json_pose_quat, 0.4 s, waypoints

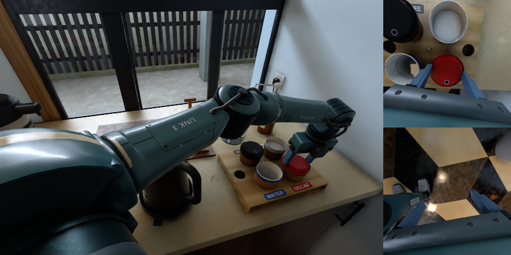R 90 -360 488, 0 -1 -100, 2 -100 1, 110. L 639 96 975, 11 13 -98, 77 -64 0, 71. Base. Head 44 37. Camera 89 60 1421, 58 56 -59, 69 -72 0
{"right": {"position": [0.090, -0.360, 0.488], "rotation": [0.007, 1.000, 0.010, 0.002], "gripper": 0.110}, "left": {"position": [0.639, 0.096, 0.975], "rotation": [0.035, -0.903, -0.421, -0.079], "gripper": 0.071}, "base": [0.000, 0.000, 0.000], "head": [0.768, 0.639]}

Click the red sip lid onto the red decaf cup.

{"right": {"position": [0.091, -0.359, 0.488], "rotation": [0.007, 1.000, 0.010, 0.001]}, "left": {"position": [0.639, 0.098, 0.957], "rotation": [0.032, -0.903, -0.422, -0.079], "gripper": 0.069}, "head": [0.757, 0.640]}
